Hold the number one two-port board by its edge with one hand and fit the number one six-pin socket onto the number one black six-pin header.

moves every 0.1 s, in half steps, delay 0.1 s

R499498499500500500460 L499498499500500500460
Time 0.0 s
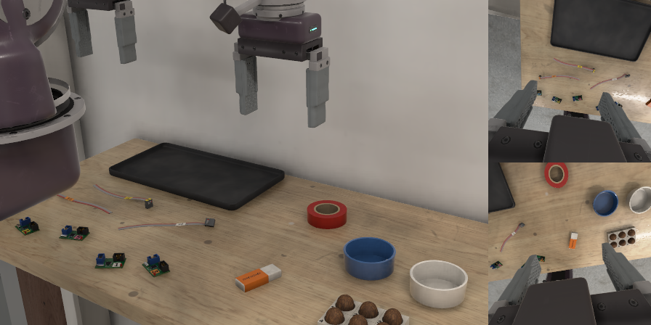C523 R509571455500600500581500441094e482459420 L440564520500600501581500441094e408460478

R492502497490484487460 L504504493500504500460
R477504497478460468460 L512512486500510500460
R469504499474438458460 L519524479500518500467
R466504502481426460500 L525532474500524500500
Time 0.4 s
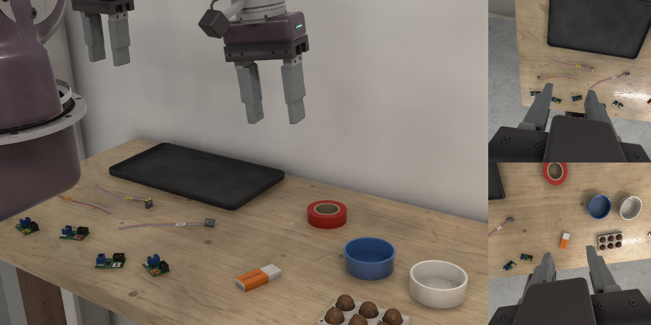C523 R505572454519598491591479465018e475459424 L443567518500600501576500435021e411462478

R466506502488418470500 L535538467500528500500
R466508499495414483500 L542542460501532499500
R468508498497410494500 L546546456500536500500
R468506498498410504500 L546548456500536500500
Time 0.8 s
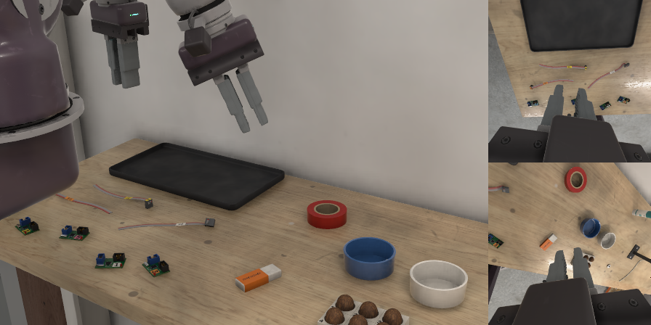C523 R498574455536593504590464524014e466458423 L451576510500600501559501420021e418467477

R468506498500412511500 L548550457499536499500
R469508499502414517500 L545550457500536497500
R469508499507414521500 L545550457500538497500
R469506499509416524500 L545550457500538500500
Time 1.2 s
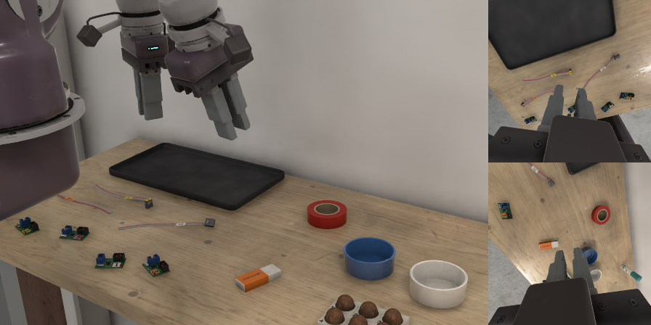C523 R492576455517596524561471574014e469457416 L461587501500600500536500407021e427475474

R469506499514416526500 L548550457500536500500
R469506499519416529500 L546550459500536497500
R470506501526420527500 L546550459500536497500
R470506501535424528500 L545548457499538499500
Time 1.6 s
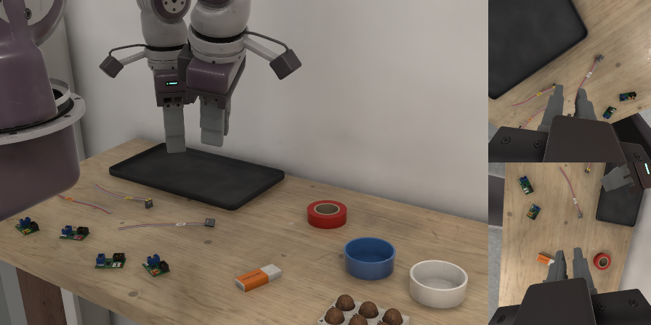C523 R485577455481592535514467594014e479461413 L472598493500600500510501400021e436485470

R470506501543428528500 L542546460499536499500
R472504499553432527500 L539546463499534499500
R473504501563440526500 L536544465500530497500
R472506502569448526500 L530540471500526497500
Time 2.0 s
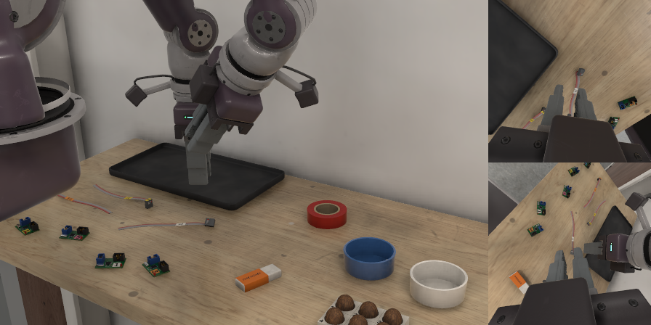C523 R479579455444570545479436574014e492474412 L481608485500600500485500401021e442496466

R472506502576458522500 L523538478501520499500
R473506504582468519500 L517536483500512500500
R473506504586478518500 L510532490
R473506504589488515500 L503528494
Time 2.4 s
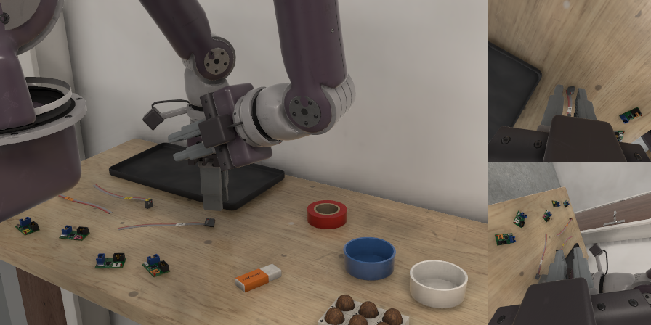C523 R473580455423531555478405521014e503496412 L485617481499600500475500403021e445505464

R480504502568496510500 L499518499
R492502500534502506500 L497508500
hold
L496498498
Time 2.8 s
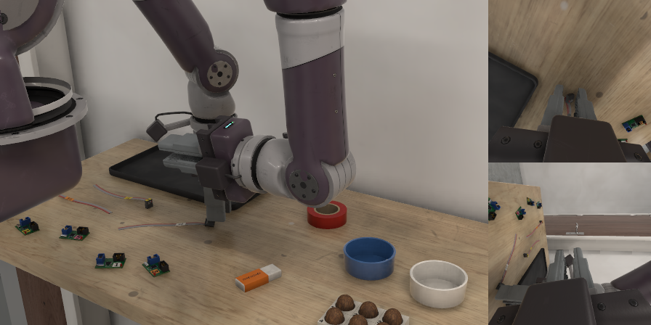C523 R471581455421508560483402491014e505509412 L485619481500600500475500403021e445507464

hold
hold
hold
R496498501 L497496500
hold
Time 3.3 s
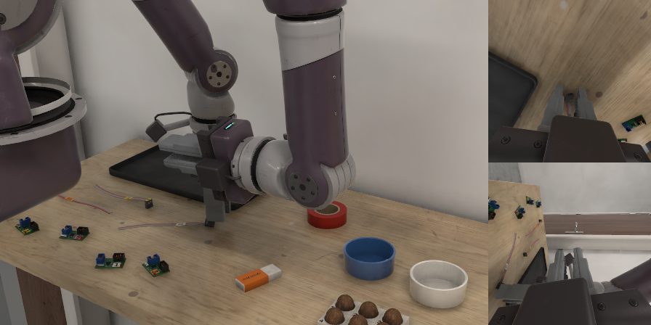C523 R471581455421508561483402491014e505509412 L485619481500600500475500403021e445507464

hold
R497498500
L497498500
L497500500
L499508496500500497500
L499516493
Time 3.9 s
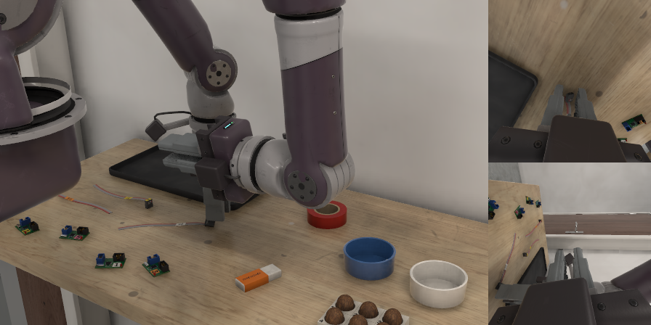C523 R471581455421508561483402491014e505509412 L485620481500600500475500403021e445507464

L499518496
L499516499
L499510499
hold
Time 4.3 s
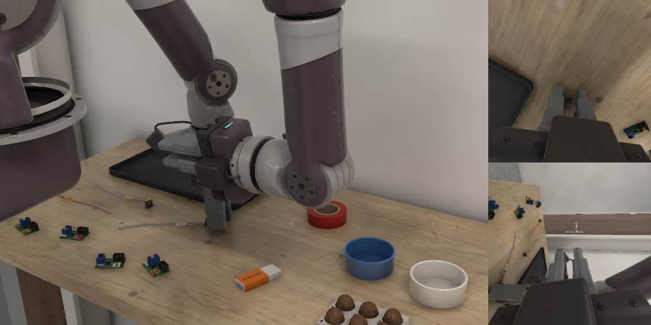C523 R471581455421508561483402491014e505509412 L485623480501600500475500403021e446511463

hold
L497498500500500500497
hold
L497498500500500500497
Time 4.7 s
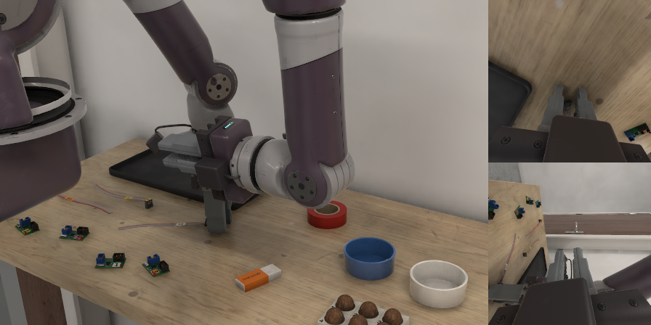C523 R471581455421508561483402491014e505509412 L485624480501600500475500403018e446511463

L497498500
L497498500500500500497
hold
L497498500500500500497
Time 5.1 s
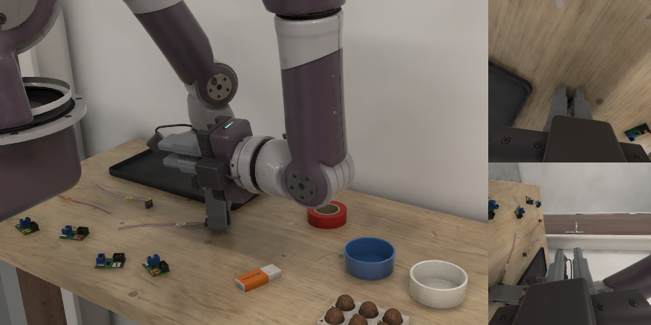C523 R471581455421508561483402491014e505509412 L485624480500600500475500403013e446511463

hold
L497498500500500500497
hold
hold
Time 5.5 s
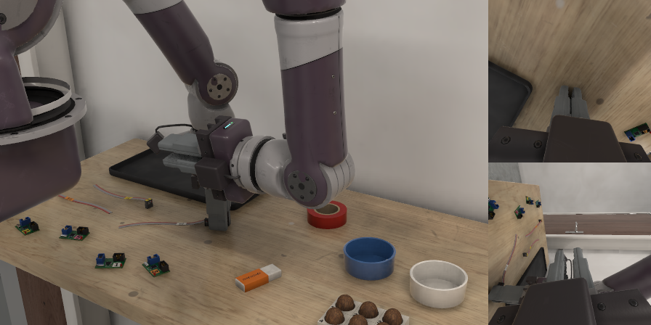C523 R471581455421508561483402491014e505509412 L485624480500600500475500403006e446511463

hold
L493474501
L489448505503498497500
L484440510513488485500
L478444512525476474500
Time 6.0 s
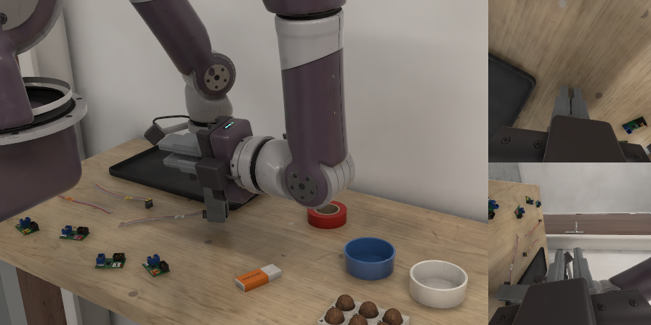C523 R471581455421508560483402491014e505509412 L484617481502600502477502403006e444501463

L480454508522474468500
L489468503512480472500
L493480501506484475500
L491482503503486475500
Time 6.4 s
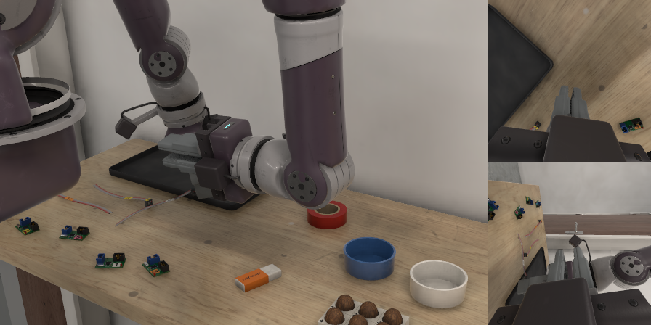C523 R471581455421508560483402491014e505509412 L482609483522596516495518402006e437492460

L486484500503486475500
L483486500505486476500
L483486500501488475500
L483484500495492474500
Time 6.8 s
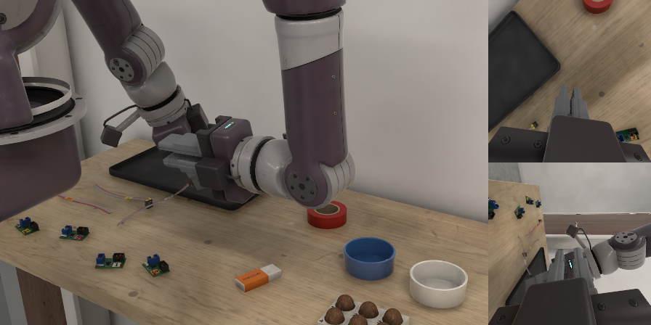C523 R471581455421508560483402491014e505509412 L480605483538590522508521403006e420497454

L485486495489494474500e451506497
L487484498488492473500
L489482505491492473500
L487478504488492470500
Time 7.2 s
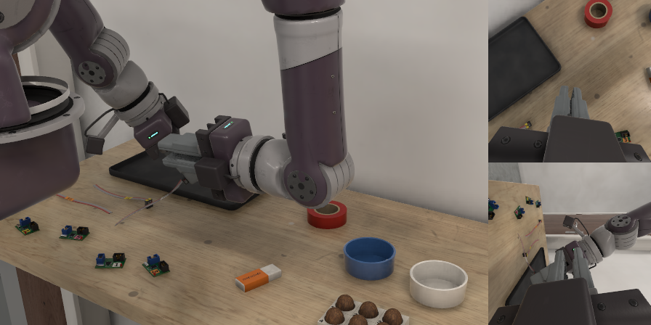C523 R471581455421508560483402491014e505509412 L478601483554582519517511402006e411497453

L484468501470492457500
R496498501 L479460495448494445500
R491500514501498501500 L478458488431500447500
R488502525503498503500 L478460485422506453500
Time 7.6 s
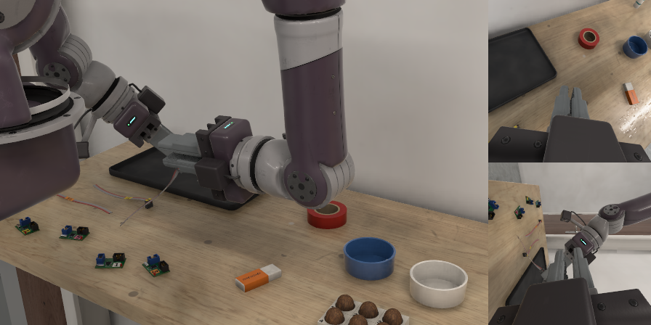C523 R471581456421508560483402491014e505510413 L475595483577564503521479404006e408495465

R485504534504498504500 L479464484417512463500
R482504536504498504500 L479466481413516470500e498552596
R484504535504500504500 L479468481413520478500
R485502531504500504500 L481470483413522484500
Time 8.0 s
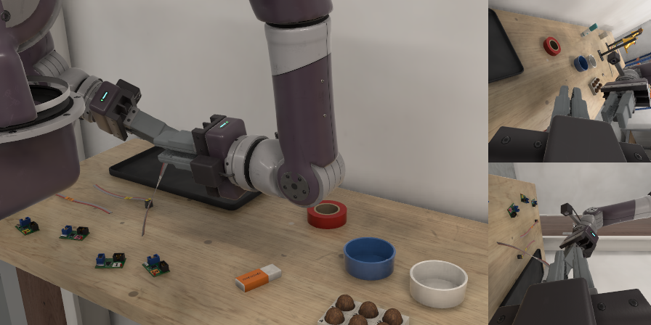C523 R467582463419504559486402488014e502514419 L471587481588534467503426433006e406504483

R487500524504500504500 L482470484415526490500
R490502518503500503500 L483474485424526493500
R494500508 L489486488455518496500
L495496491482508498500
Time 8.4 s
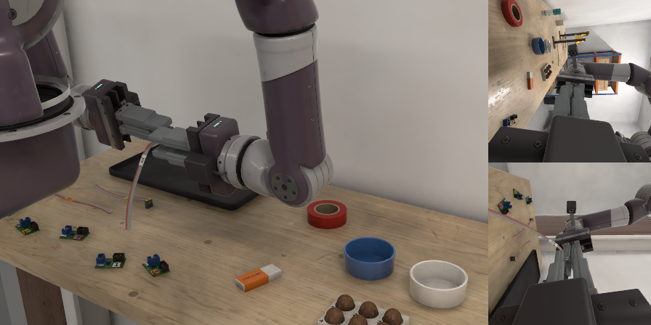C523 R465583468419501559489402486014e500516422 L467582478582502442490402483006e407517490

hold
hold
L499500499
hold
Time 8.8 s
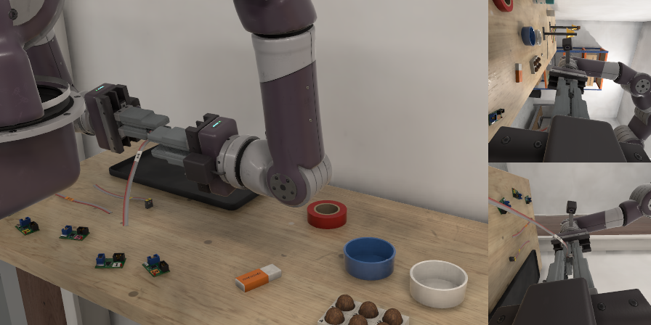C523 R465583468419501559489402486014e500516422 L467581478581499441489402486006e407518490

L500500500
R500498497
hold
hold
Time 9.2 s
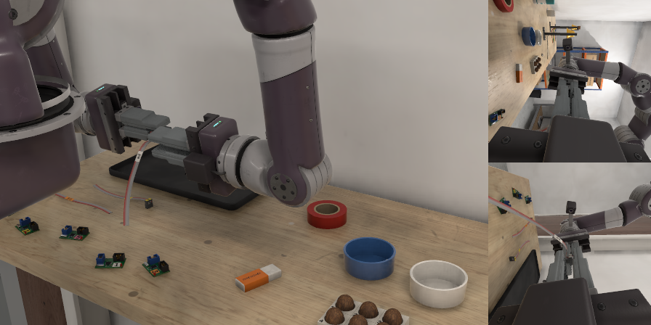C523 R465583468419501559489402486014e500516422 L467582478581499441489402486006e407519490

hold
hold
R491500505503502500497
R486500511504504502500
R484500512
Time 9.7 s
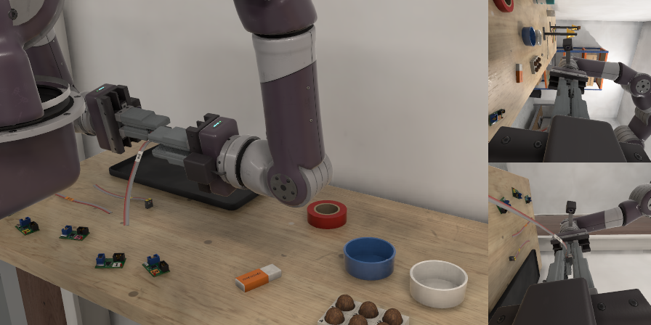C523 R464583469420500559489402485011e499517423 L467582478581499441489402486006e407519490

R486498511
R487498510
R490498507
hold
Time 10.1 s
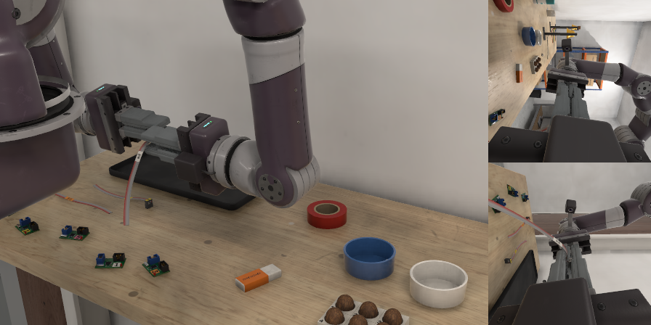C523 R462583472420499560489402484011e497517425 L467582478581499441489402486006e407519490

R496500501
R497500500501500499489
hold
L500498497
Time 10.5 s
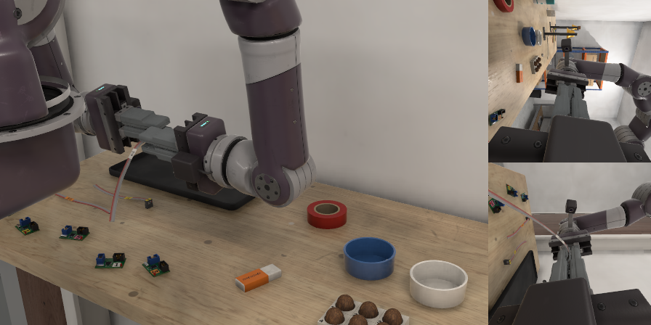C523 R461583472420499560489402484005e497517425 L467582478581499441489402486006e407519490

hold
hold
hold
hold
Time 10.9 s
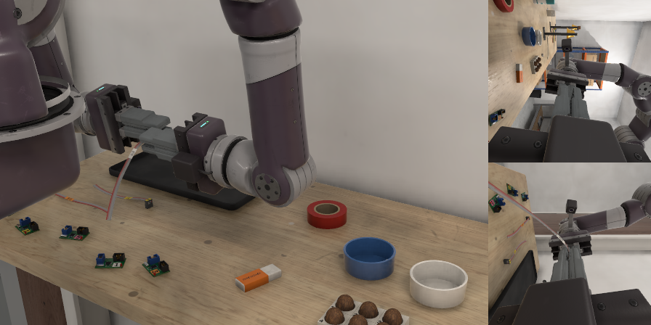C523 R461583472420499560489402484005e497517425 L467582478580499441489402486006e407519490

hold
hold
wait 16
L499498499500500500514
hold
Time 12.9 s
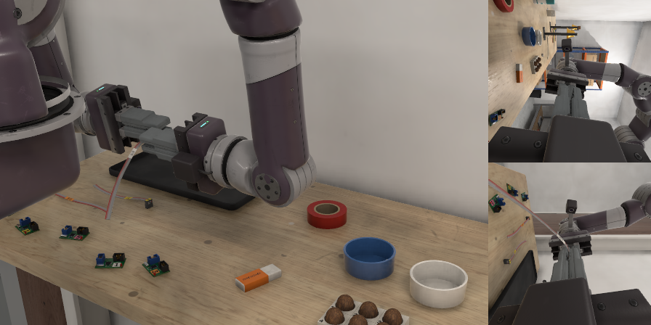C523 R461583472420499560489402484005e497517425 L467582478580499441489402486009e407519490

hold
L494498500
L487498507500500500511
R506498486 L476498515
